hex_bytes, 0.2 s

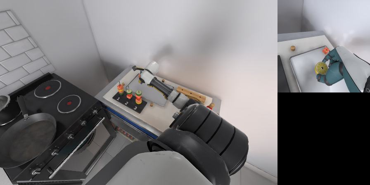R 18 569 596, -19 98 -1, -8 -1 100, 24, tips 15 18 124, 15 71 126, 6 44 68, -10 40 61, -21 40 55. Base. Head -43 50. Camera 689, 0 77 63, 100 0 0

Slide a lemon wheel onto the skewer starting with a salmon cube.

91A64D6B07DC7E9906E698008008008008008008018017E880180C7FA7FA8047F0800800800800800
